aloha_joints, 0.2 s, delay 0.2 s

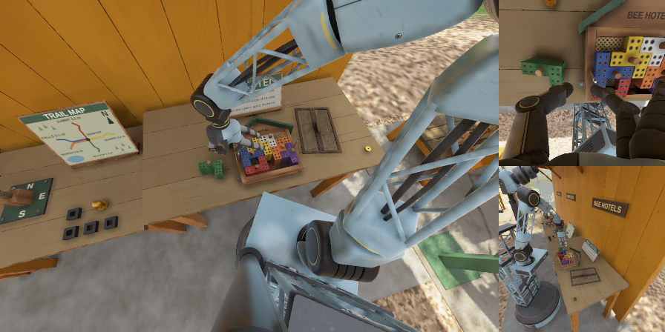R joints -14 17 56 126 -23 48 143, 290 414 172, 4 -5 -100, 53 -85 6, 30, tips 0 -28 175, 30 124 157, 0 25 178, -30 125 157. Torso joints 452. Base. Camera -4 224 760, 39 14 -91, 34 -94 0
[-0.237, 0.297, 0.973, 2.206, -0.409, 0.837, 2.494, 0.20, 0.000, -0.028, 0.175, 0.030, 0.124, 0.157, 0.000, 0.025, 0.178, -0.030, 0.125, 0.157, 0.452, 0.000, 0.000, 0.000]

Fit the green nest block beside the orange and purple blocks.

[-0.492, 0.456, 0.890, 2.097, -0.533, 0.853, 2.754, 0.20, 0.000, -0.028, 0.176, 0.030, 0.124, 0.157, 0.000, 0.025, 0.178, -0.030, 0.125, 0.157, 0.452, 0.000, 0.000, 0.000]
